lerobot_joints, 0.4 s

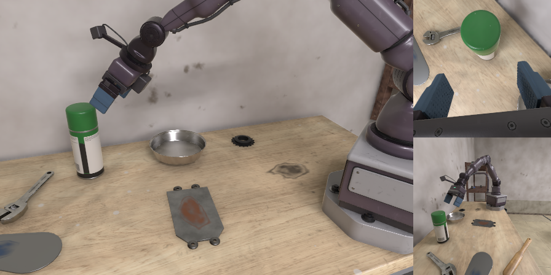R joints -22 46 4 77 -9 20 9, 558 250 219, 55 23 -80, 38 -92 0, 88. Camera 0 697 478, 49 -74 -46, -82 -57 3
{"j1.pos": -22.2, "j2.pos": 46.0, "j3.pos": 3.6, "j4.pos": 76.8, "j5.pos": -9.2, "j6.pos": 20.4, "j7.pos": 9.0, "grip.pos": 94}

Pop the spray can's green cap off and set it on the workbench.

{"j1.pos": -20.6, "j2.pos": 50.4, "j3.pos": 5.2, "j4.pos": 72.0, "j5.pos": -9.5, "j6.pos": 17.9, "j7.pos": 6.5, "grip.pos": 94}
